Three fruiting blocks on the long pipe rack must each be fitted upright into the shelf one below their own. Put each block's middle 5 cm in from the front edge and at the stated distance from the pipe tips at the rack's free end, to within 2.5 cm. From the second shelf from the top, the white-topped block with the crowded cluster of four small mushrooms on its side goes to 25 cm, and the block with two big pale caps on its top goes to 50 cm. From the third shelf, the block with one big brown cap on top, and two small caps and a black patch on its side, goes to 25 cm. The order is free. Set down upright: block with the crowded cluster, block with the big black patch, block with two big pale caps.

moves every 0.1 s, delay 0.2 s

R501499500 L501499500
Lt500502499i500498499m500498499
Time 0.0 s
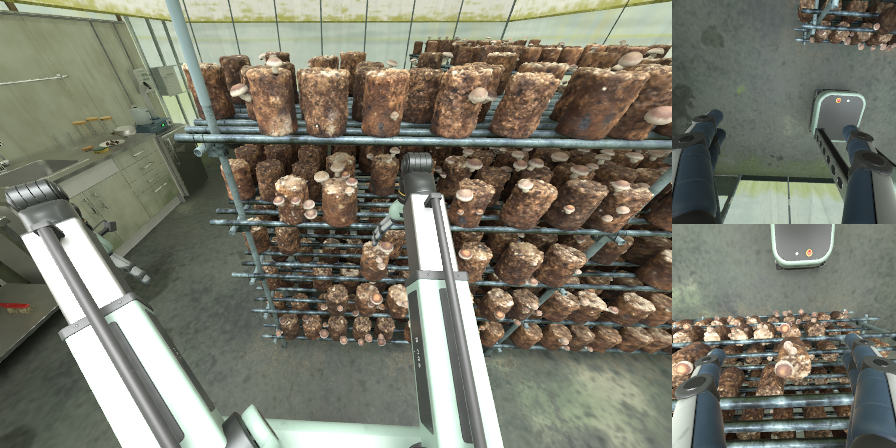C539 R546614379500600500400500503126t500425646i512574647m488574647e546563357 L355614341500600500600500497126t500575645i512426647m488426647e373563326

Lt500510494i500490495m500490495
Lt500519488i500480489m500480489
R500500500 Lt500523483i500476484m500476484
Lt500518485i500481486m500481486
hold
L500499500t500504496i500495496m500495496
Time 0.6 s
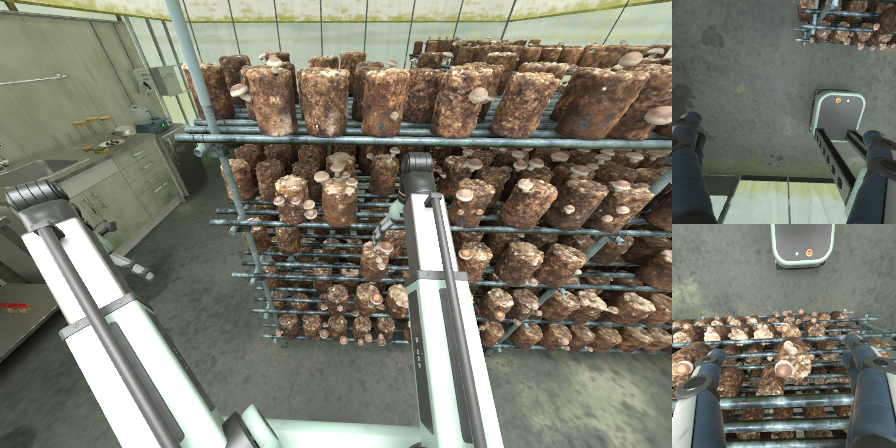C539 R546614379500600500400500503126t500425646i512574647m488574647e546563357 L355614341500600500600500497126t500598630i512403632m488403632e373563327

hold
Lt500499501i500501501m500501501
R506508503503499498500 L510497506502500500500t500488510i500513508m500513508
R515521507508498494500 L524493515505501500500
R525537513513498490500 L541489525509502500500t500487510i500512507m500512507
R532549517517497487500 L554486532511502500500t500488509i500510507m500510507
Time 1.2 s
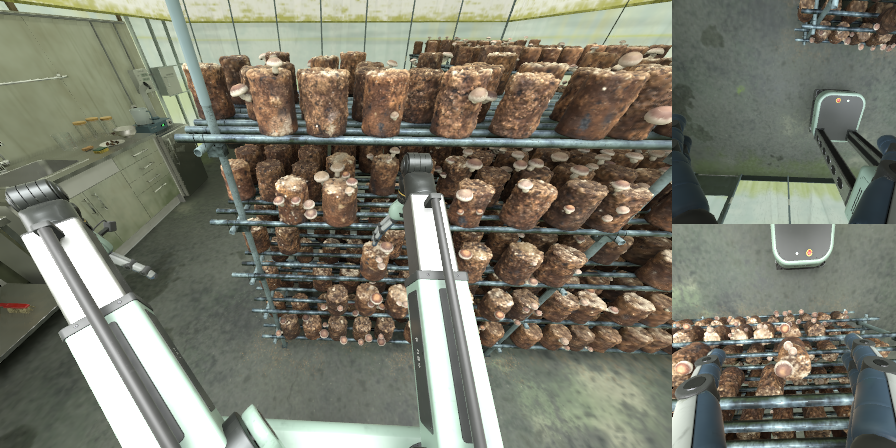C539 R547615380501600501400501502126t500425646i512574647m488574647e546565356 L356614342500600501600500497126t500596631i512405634m488405634e375563327

R535555519519496485500 L562484535513502500500t500489508i500512508m500512508
R536557519520496484500 L565484536514502499500t500490506i500511507m500511507
R537557518521496483500 L566484537514503499500t500492504i500507503m500507503
R536557517521495483500 L566484537515503498500t500497502i500504502m500504502
R535557517522495484500 L567484536515503498500t500492503i500507503m500507503
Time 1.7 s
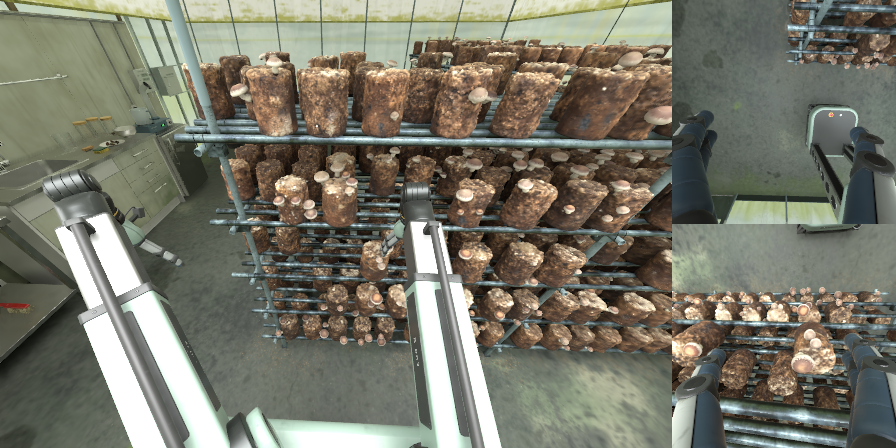C539 R559634387517596523401517500126t500425646i512574647m488574647e548585348 L376609355500599516600501495126t500579643i512421644m488421644e393560329

R534556516522495484500 L567484536515503498500t500480506i500517506m500517506
R530556515523494485500 L567484535515503498500t500495502i500505502m500505502
R527556515523494486500 L567483535516503498500t500508497i500495498m500495498
R521556515524493488500 L568483534516503497500
R515556515524492490500 L568483534517503497500
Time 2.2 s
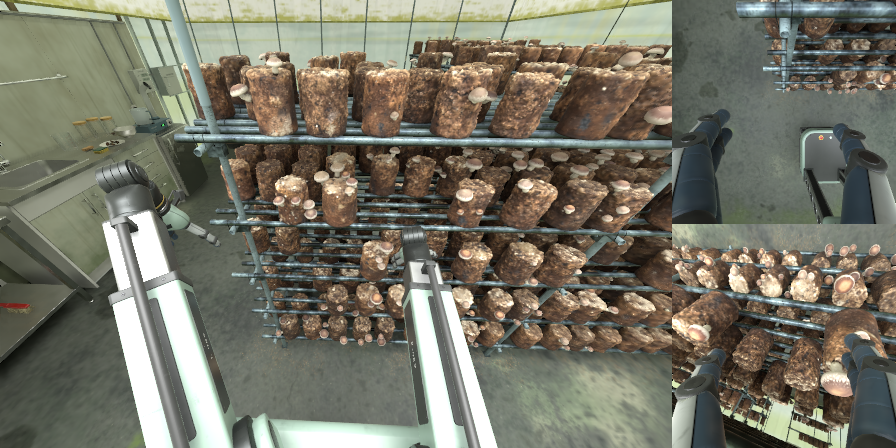C539 R572655394533580550407537502126t500425646i512574647m488574647e550610338 L401603369502594534600501491117t500567648i512433648m488433648e413559331

R507555513524490493500 L568483533517503497500
R500553510524488496500 L568483533517503497500
R494549506523486500500 L568482532517503497500i500499500m500499500
R489544501521485505500 L568482532517503497500
R484536497519484509500 L565482530517503497500
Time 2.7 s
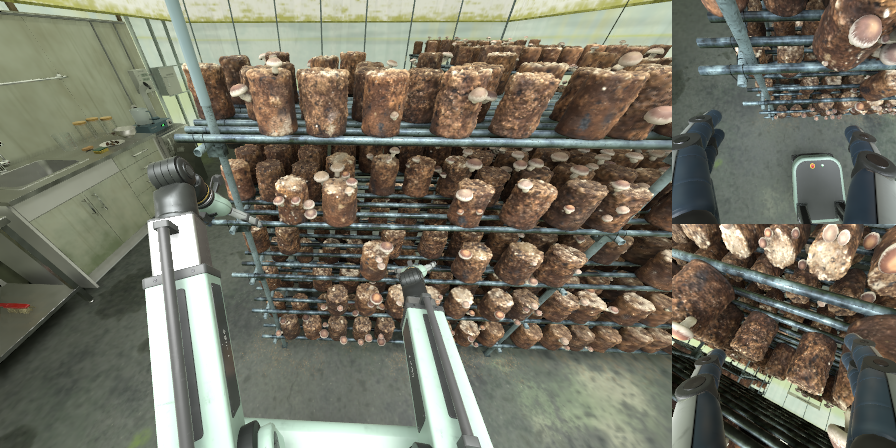C539 R577675400534557575411546505126t500425646i512574647m488574647e553637330 L427597383506585553599500488126t500577644i512425645m488425645e432559331

R480529494517484513500 L560484527516503497500
R477521493515484515500 L547487520512503497500
R473516492513483517500 L529492512508502498500
R471512493511482518500 L514495506
R471508493509481518500
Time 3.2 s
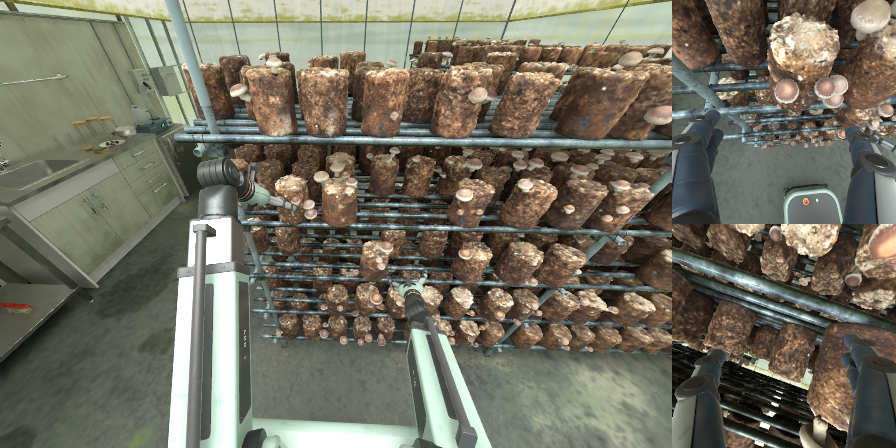C539 R570687400511539591406534497126t500425646i512574647m488574647e559652322 L449591394511572568599500484126t500578644i512424645m488424645e446560332

R472505493507481518500
R473503492504481518500
R475502493503481517500
R477501493501482516500
R482501495500485512500
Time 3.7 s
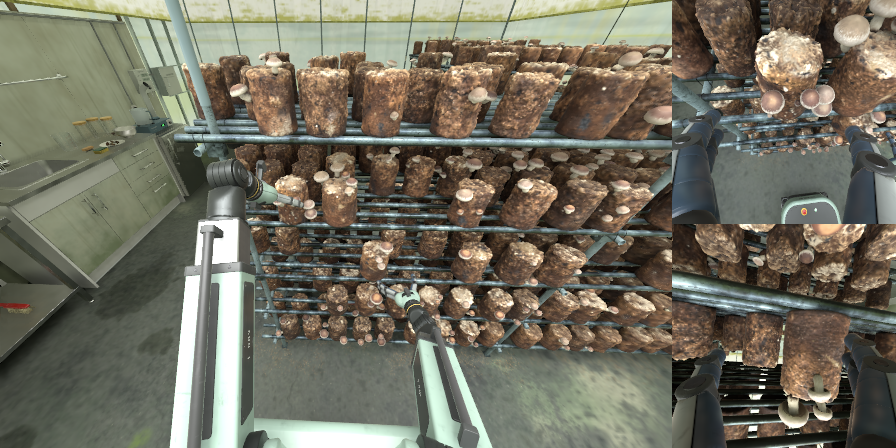C539 R559690397481529594404512476126t500425646i512574647m488574647e565659320 L451590395512571570599500483126t500578644i512424645m488424645e447561332

L500500500
R495499498
hold
hold
hold
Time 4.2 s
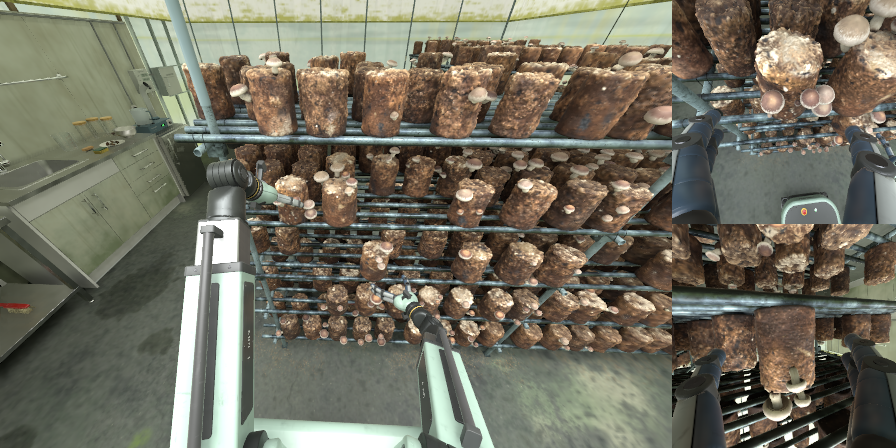C539 R553690395463525590407500462126t500425646i512574647m488574647e568661321 L451590395512571570599500483126t500578644i512424645m488424645e447561332

hold
hold
hold
R500499501
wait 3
R499499503501500501500 L501500503
R493501516504500502500 L505506518
R485504533506500503500 L510512536
R479506548508500503500 L514517554
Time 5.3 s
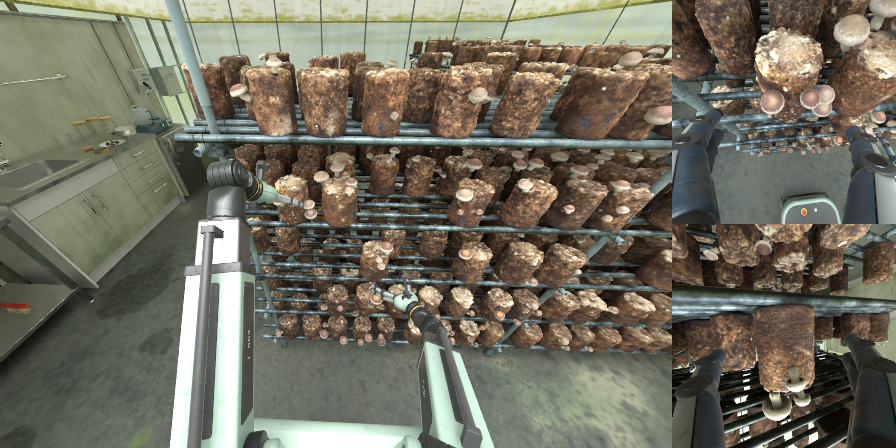C539 R553690396463524590408500462126t500425646i512574647m488574647e568662322 L452590396512571570599500483126t500578644i512424645m488424645e447561333

R476506557508500503500 L515518564
R477505555 L514514564
R480503548504500502500 L512509558500500500500
R484501538 L509504546
R488499529 L507501535
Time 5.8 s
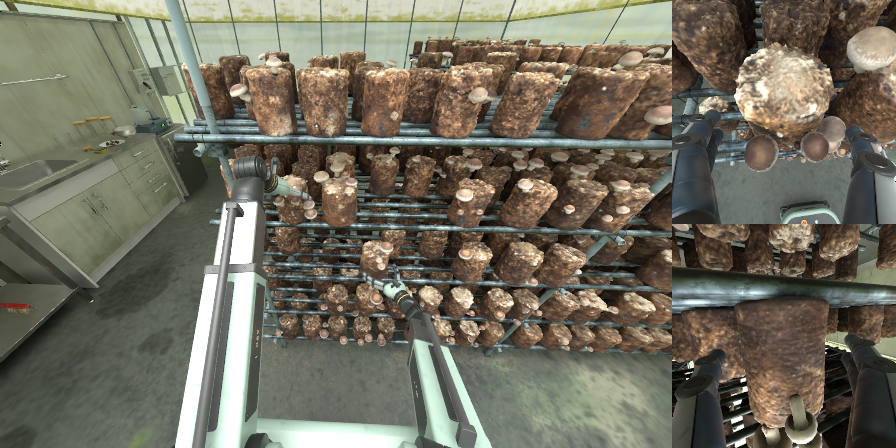C539 R544692415462515591408500462126t500425646i512574647m488574647e563669339 L456596418512571569599500483126t500577644i512424645m488424645e451564353

R493499518 L504500522
R496498510
R498499503
hold
hold
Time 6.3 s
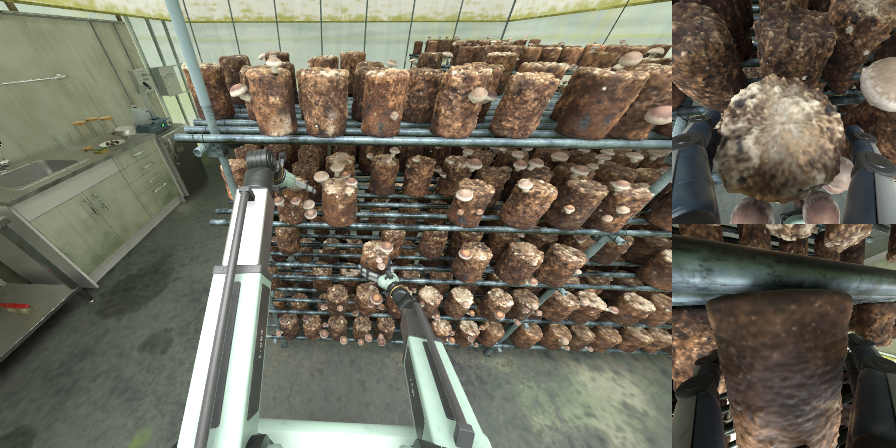C539 R541692422462513591408500462126t500425646i512574647m488574647e560671346 L458597427512571569599500483126t500577644i512424645m488424645e452564362

hold
hold
hold
L500498499
R500500499
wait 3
R500499500t500505500i500494500m500494500 Lt500493501i500505501m500505501
Rt500512500i500488500m500488500 Lt500485501i500511501m500511501
Rt500512500i500489500m500489500 Lt500486501i500511501m500511501
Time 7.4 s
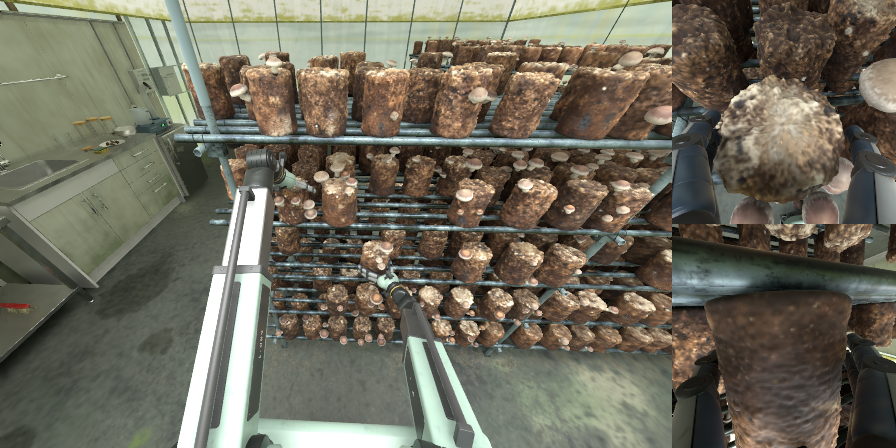C539 R541692422462514591408500462126t500425646i512573647m488573647e560671345 L458597427512571570599500483126t500577644i512424645m488424645e452564362

Rt500502501i500501500m500501500 Lt500489500i500512500m500512500
Rt500514505i500492503m500492503 L499499500t500493500i500512500m500512500
Rt500529506i500480505m500480505 Lt500497500i500502500m500499500
Rt500537504i500473504m500474504 Lt500494503i500508502m500509502
Lt500479504i500518503m500520503
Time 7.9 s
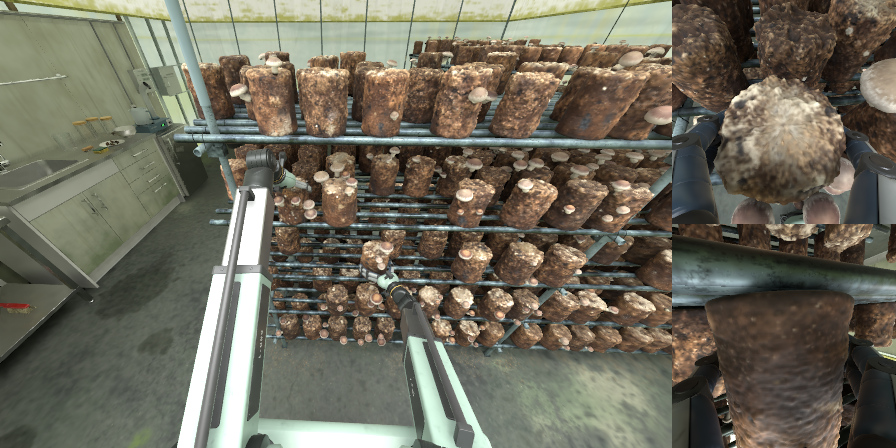C539 R541692422462514591408500462117t500431646i512565648m488565648e561671345 L458597427512571570599500483107t500562645i512439646m488437646e452564362

R499498500t500538502i500473502m500473502 L501498500t500468502i500529502m500530502
R499494500 L501495500
R497489500500500499500 L501492499t500466498i500530500m500532500
R487487498 L501489496
R474487495501498500500 L498487492
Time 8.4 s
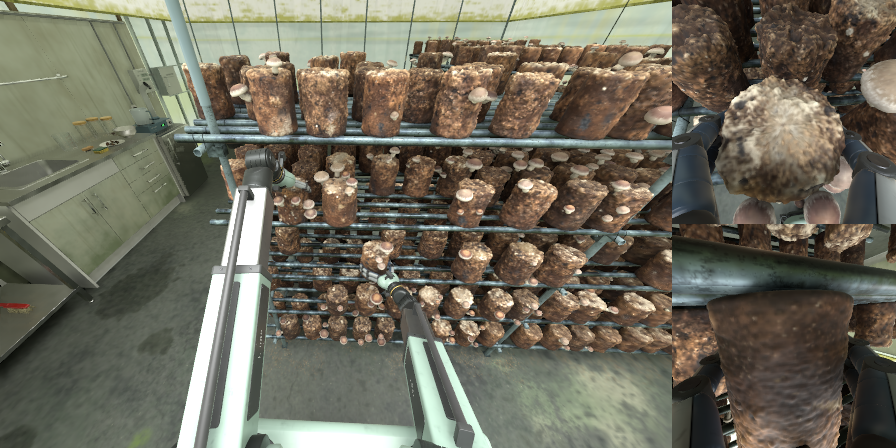C539 R542692422462514591408500462115t500432646i512565648m488564648e561670345 L458596427512571569599500483104t500560647i512439647m488438647e452563362

R457488490501496500500 L494487481m500531501
R444488486501495500500 L489489471
R435489483501494500500 L485488460
R430491482501493500500 L482489454
R428492481501493500500 L481490450
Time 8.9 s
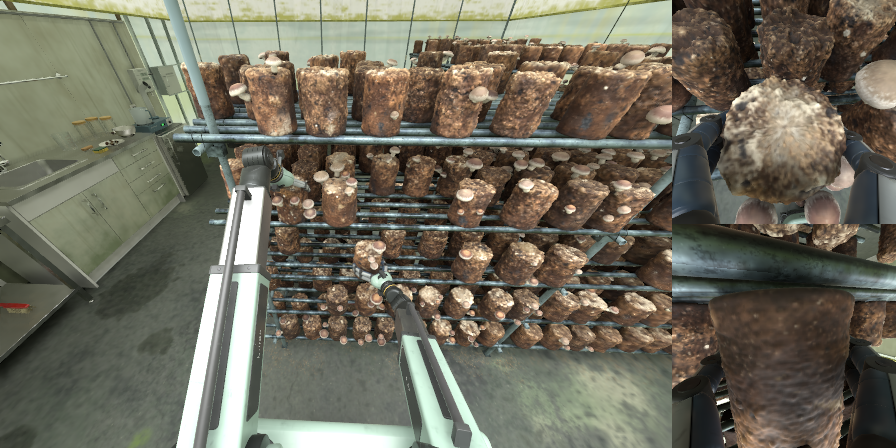C539 R529689419459514590409500459115t500433647i512565647m488565648e550667342 L456594422512571569599500483104t500561646i512441647m488439647e450561355

R428493480501493500500 L480493449
R428493478500493500500t500536502i500471503m500471503 L480495449
R429492477500492500500 L479496450
R430491475500492500500 L481497454
R430490474501492500500 L483498460
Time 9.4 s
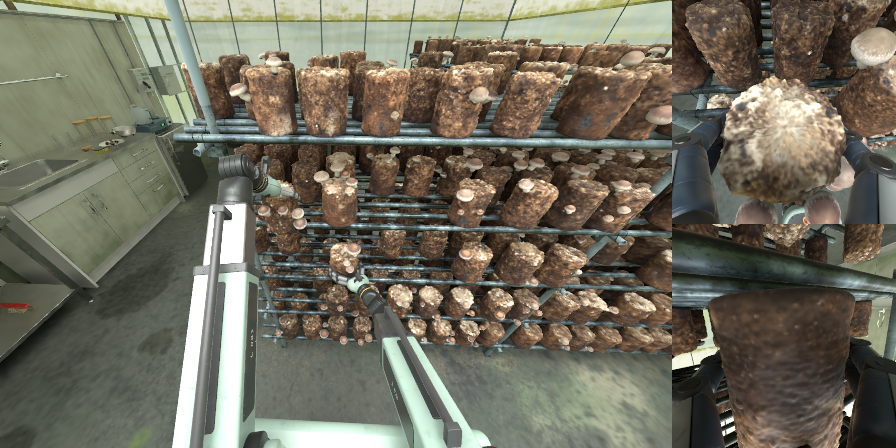C539 R502688412452514586413500451115t500433647i512566647m488565648e532666337 L449593404512571570599500484104t500561646i512441647m488439647e445562338

R431490472501492500500 L489498471
R432489470501493500500
R433487468500493501500
R435485467500493501500
R440485467500493500500
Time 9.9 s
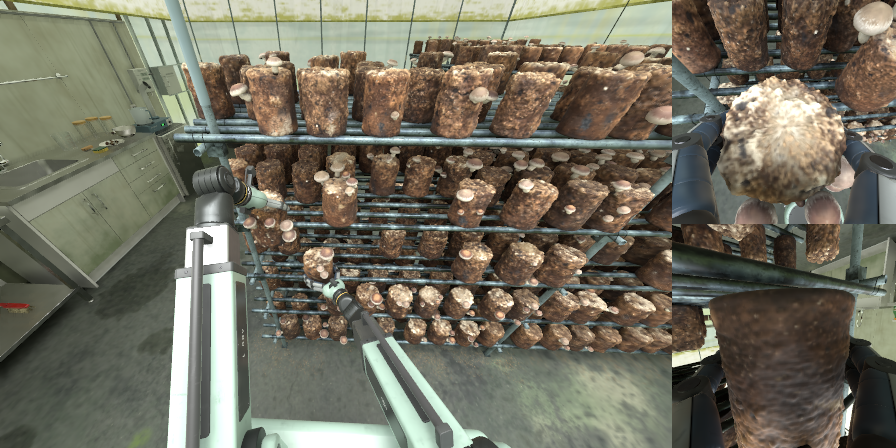C539 R475686403444514581418501443115t500433647i512566647m488565648e515664331 L444593393512571570599500483104t500561646i512441647m488439647e442563329

R448485470500493500500
R464488478
R480491487
hold
hold
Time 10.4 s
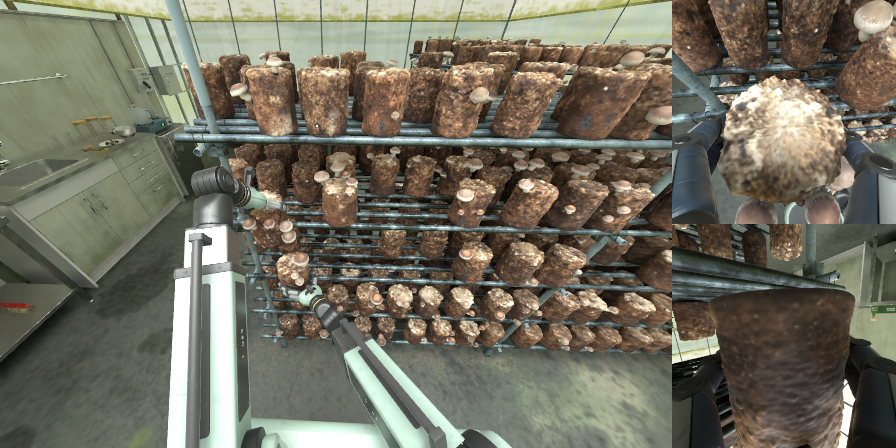C539 R455682392437514577423500437115t500433647i512566647m488565648e503660325 L444593393512571570599500483104t500561646i512441647m488439647e442563329

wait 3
R501496498
R501495497 L501495496
hold
hold
R501495498 L501494496
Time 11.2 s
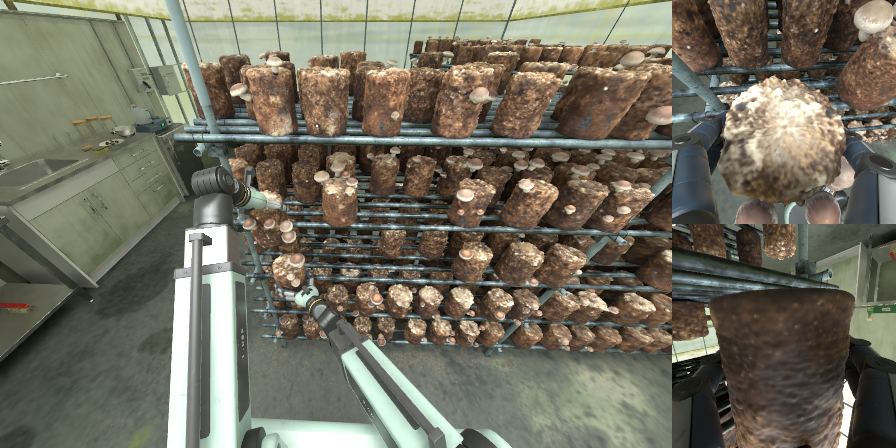C539 R454681391437514576423500436115t500433647i512566647m488565648e503660325 L444593393512571570599500483104t500561646i512441647m488439647e442563329

hold
hold
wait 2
R501498499 L501498497
R501501498e500504500 L501501497e500503500
R501507498e501510499 L501506497e500508499
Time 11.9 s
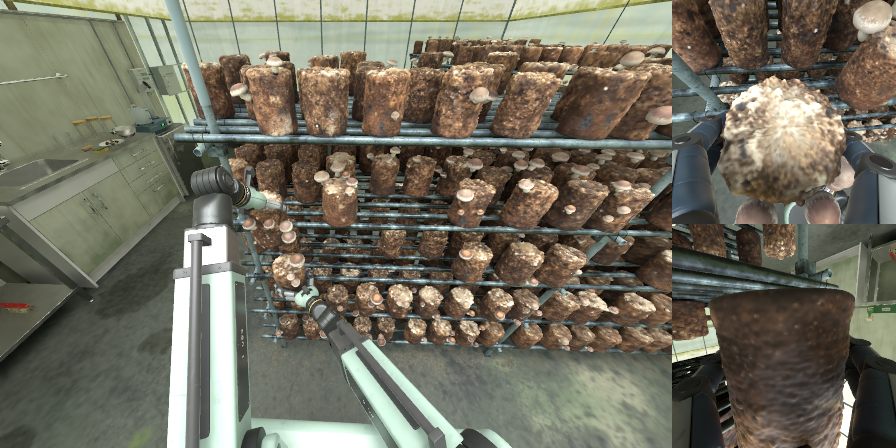C539 R454681391437514576423500436115t500433647i512566647m488565648e503660325 L444593392512571570599500483104t500561646i512441647m488439647e442563329

R501512498e501515499 L501512498e501514500
R501517499e500520499 L501517498e501519500
R501522499e500525500 L501522498e501524499
R501528499e500530500 L501527497e501529499
R501533498e500535500 L501532497e501534498
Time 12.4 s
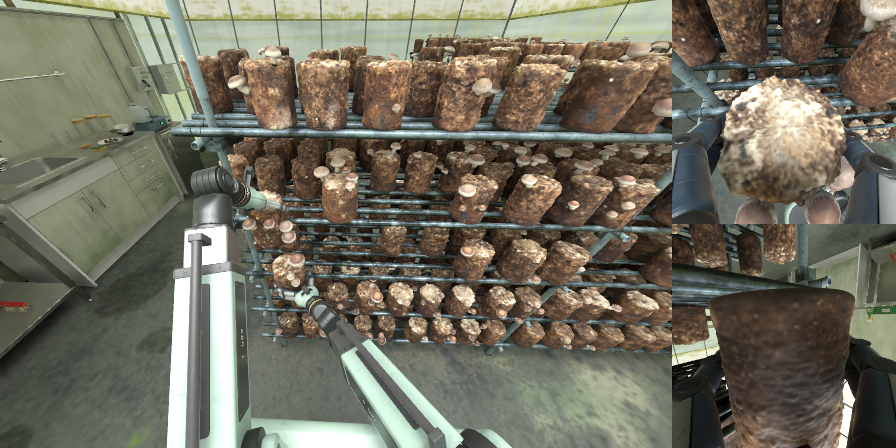C539 R454681391437514576423500436115t500433647i512566647m488565648e503660325 L444593392512571570599500483104t500561646i512441647m488439647e442563329

R501534498e500536500 L501533497e501535498
R501533498e500535500 L501532497e501534499
R501532499e500534500 L501531497e501533499
R501530499e500532500 L501529497e501531499
R501529499e500531500 L501528498e501530499
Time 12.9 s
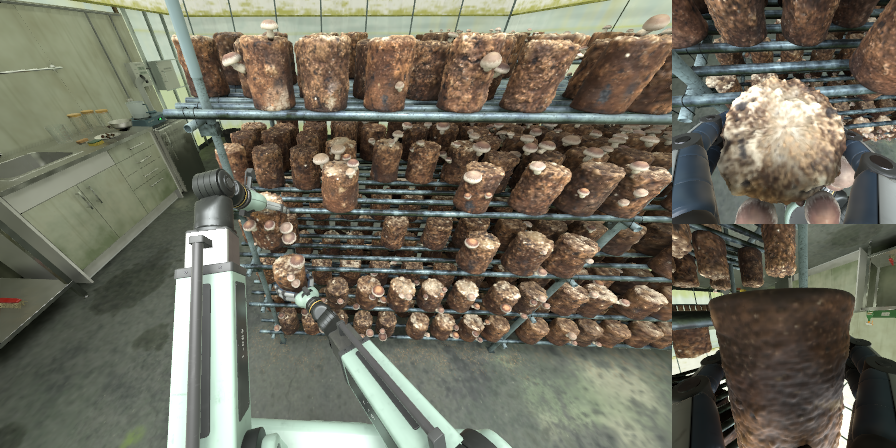C539 R454683391437514576423500436115t500433647i512566647m488565648e503661325 L444595392512571570599500483104t500561646i512441647m488439647e442564329

R501528498e500530499 L501527498e501530500
R501528498e500531499 L501527498e500530499
R501528498e500531499 L501528497e500530499
R501528499e500531500 L501528497e500530499
R501528499e500531500 L501528497e500530499
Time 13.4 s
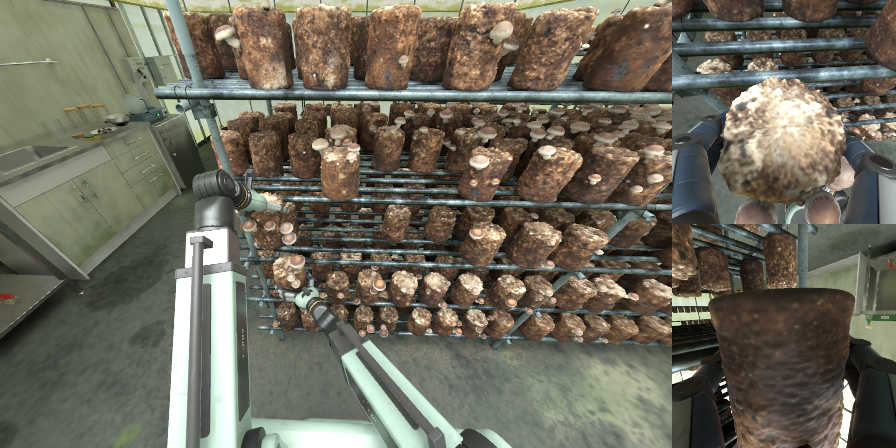C539 R454683391437514576423500436115t500433647i512566647m488565648e503661325 L444595392512571570599500483104t500561646i512441647m488439647e442565329

R501529499t500535502i500470503e500531500 L501528497e500530499
R501527499e500530499 L501526498e500529499
R501527499e500530499 L501526498e500528499
R501528498e500531499 L501527498e500530499
R501528498e500531499 L501528497e500530499
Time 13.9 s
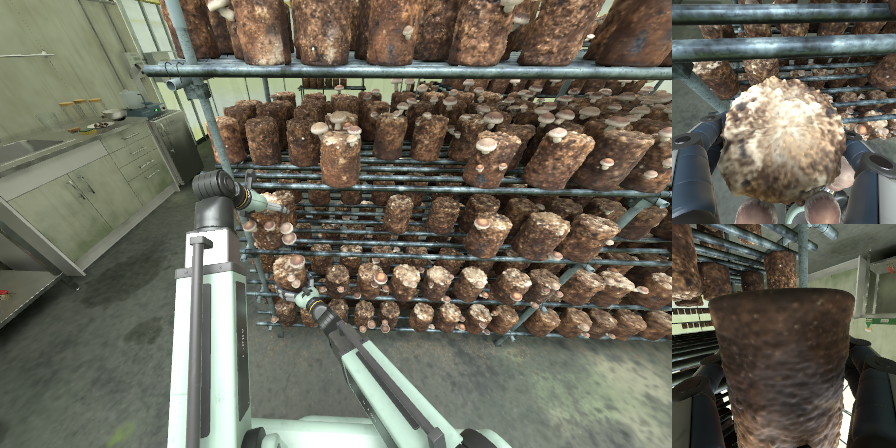C539 R454683391437514576423500436115t500433646i512565647m488565648e503661325 L444595392512571570599500483104t500561646i512441647m488439647e442565329

R501529498e500532499 L501529497e500531499
R500529499e500532500 L500529497t500466499e500531499
R500529499e500532500 L500528498e500530499
R500529499e500532500 L500528498e500530499
R501528499e500531500 L501527498e500530499
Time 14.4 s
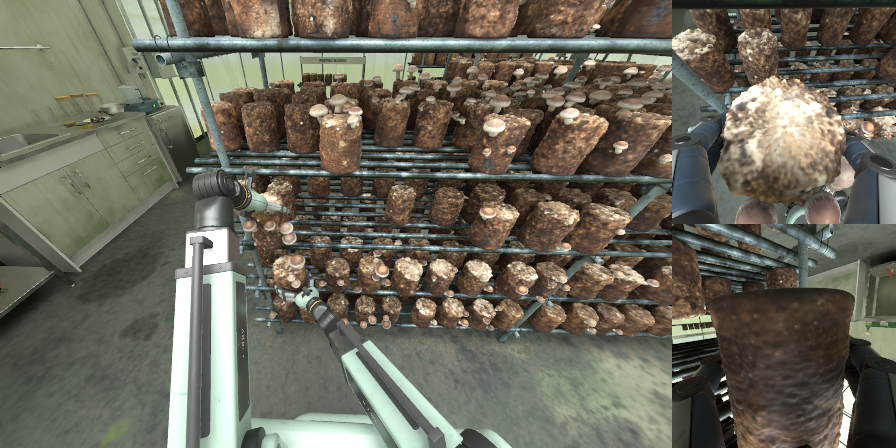C539 R454683391437514576423500436115t500433646i512565647m488565648e503661325 L444595392512571570599500483104t500561646i512441647m488439647e442565329

R501528499e500531499 L501527497e501529499
R501527499e500530499 L501526497e501529499
R501525499e500528499 L501524497e500527499
R501521499e500525499 L501520498e500524500
R501516499 L501515498
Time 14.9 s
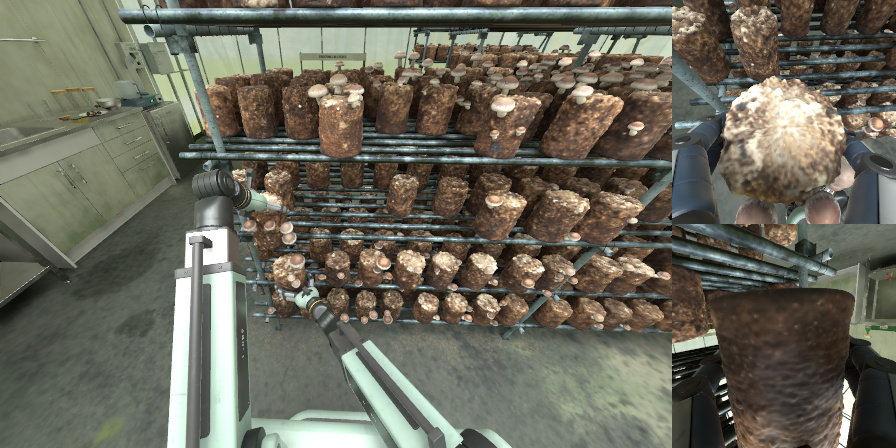C539 R454682391437514576423500436115t500433646i512565647m488565648e503661325 L444594392512571570599500483104t500561646i512441647m488439647e442564329

R501510499e500513499 L501510498e500512500
hold
hold
hold
hold
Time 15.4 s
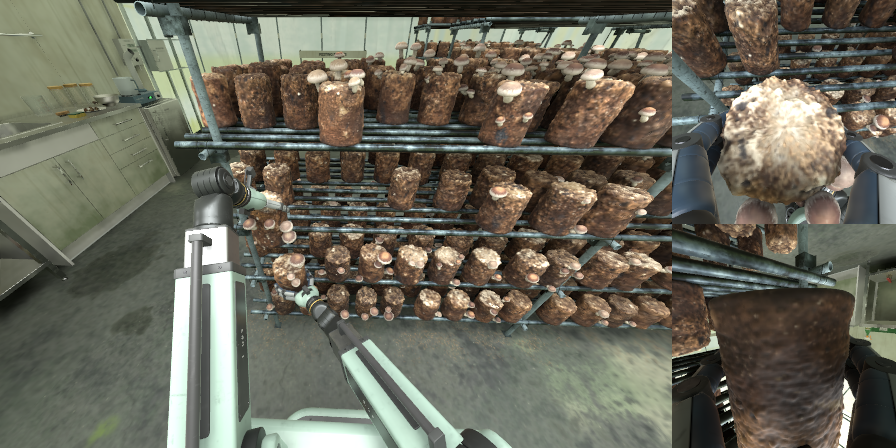C539 R454681391437514576423500436115t500433646i512565647m488565648e503660325 L444594392512571570599500483104t500561646i512441647m488439647e442563329

hold
R494501510 L496499508500499500500
R486506523501500501500 L492501520
R479511538 L489504534
R476514547 L488504543
R475514552 L489505548
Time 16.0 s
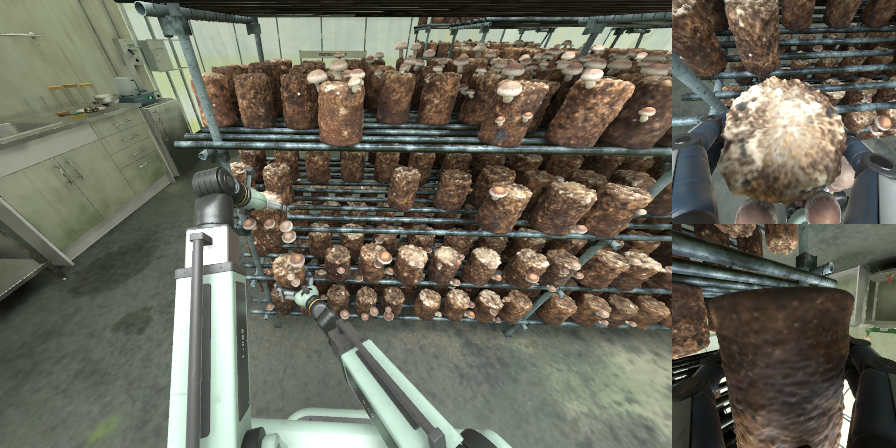C539 R452683395437514576423500436115t500433646i512565647m488565648e500663330 L443595396511571570599500484104t500561646i512441647m488439647e440564333

R477514554500501500500 L490504550
R478512554 L492503548
R481510552500502500500 L494501545
R485508546 L496499538
R489506537 L497498530
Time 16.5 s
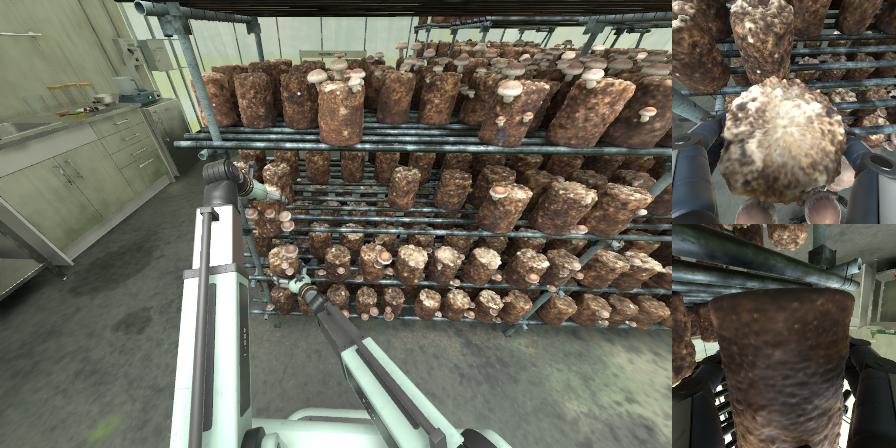C539 R442690414437514577423500437115t500433646i512565647m488565648e490670350 L439598414511571569599500484104t500561646i512441647m488439647e437565351

R493506524 L498501519
R496507513 L499503509
R499507504 L500505501
R500506500 L501504498
R501502499 L501501497
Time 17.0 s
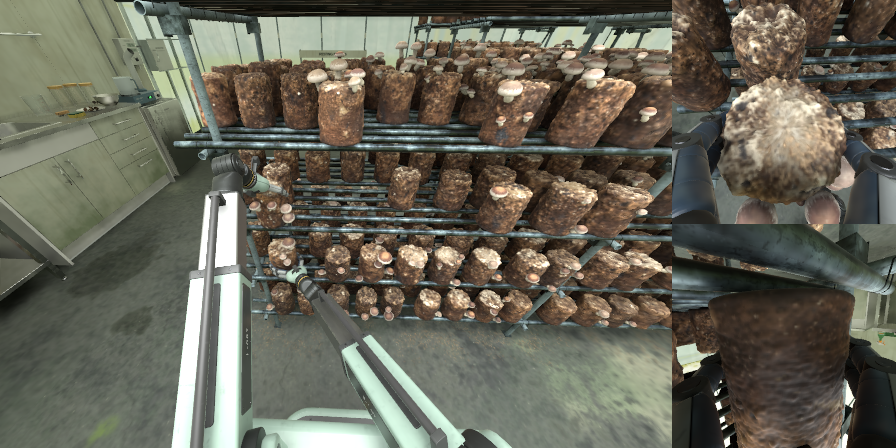C539 R438695426438514577422500438115t500433646i512565647m488565648e486675359 L437601425511571570599500484104t500561646i512441647m488439647e435567359

hold
hold
R501501499t500526503i500477503m500478503 L501502498t500475501i500521501m500523502
R501502499t500509502i500492502m500493502 Lt500491501i500507501m500508501
R501502498t500499500i500501500m500501500 L500503498t500501500i500499500m500499500
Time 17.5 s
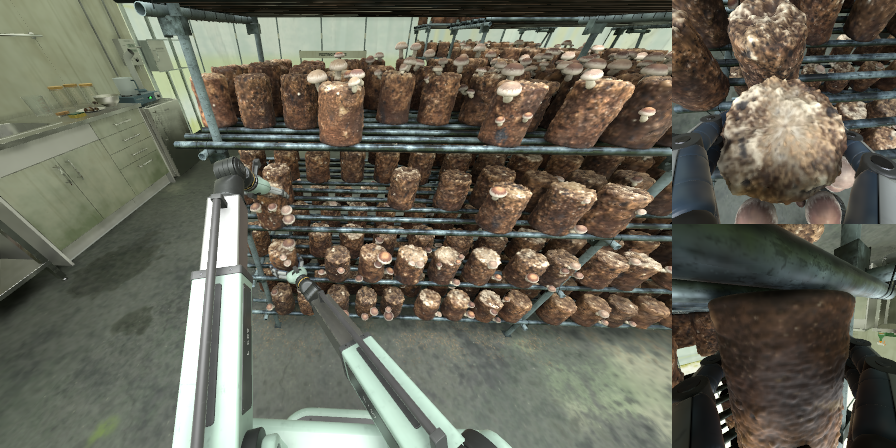C539 R438696427438514577422500438116t500433646i512565647m488565648e486676360 L437602425511571570599500484104t500561646i512441647m488439647e435568359

Rt500497500i500503500m500503500 L500502497t500503500i500497500m500497500
R502501497t500496500i500505500m500505500 L499502496t500504500i500495500m500495500
R502500497t500494500i500506500m500506500 L500500495500500500500t500513499i500487499m500483497
R505498494 L499499492503501500500t500517495i500480495m500482495
R508498490500501499500t500498500 L498498486505501499500t500513496i500485495m500487496
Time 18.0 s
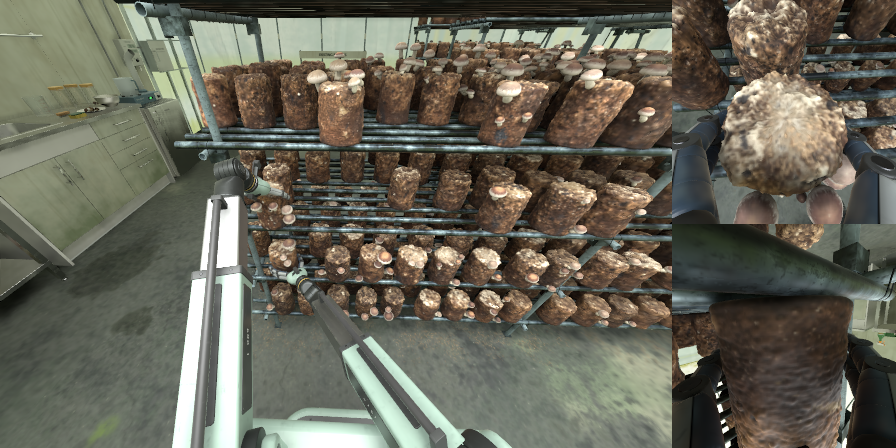C539 R438697426438513577422500438126t500426646i512572647m488571647e486677360 L437602424511571570599500484120t500569646i512433647m488431646e435569359

R513497483i500501500m500501500 L496494476509501498500t500508496
R516495476499500499500m500501499 L497487466512501498500
R518493466 L502473458514501498500
R519491458498499499500 L510460454514502498500
R519490454 L522451456513503497500
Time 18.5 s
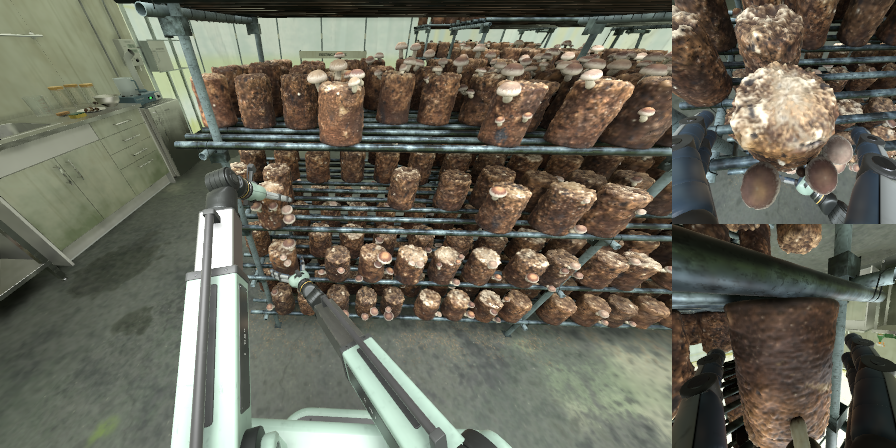C539 R443696420439515578422500438126t500424646i512574647m488574647e490675353 L436599416513562577599500483126t500583641i512418642m488418642e434571346

R517491456 L533447461512505497500
R512493468499500499500 L542446467511506497500
L547445472511507497500
R503497492 L549445475511507497500
L549444477511507497500
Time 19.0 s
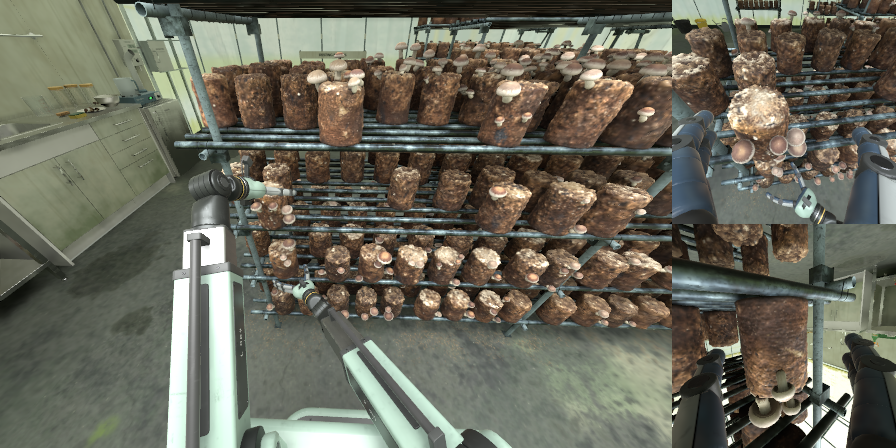C539 R448693406438517577422500438126t500424646i512574647m488574646e496670340 L448580402519549585597500478126t500583640i512418642m488418642e441564329

L549442481512507497500
L548441485512507496500
L548440491512507496500
L548439496512507495500
L549439500513507495500
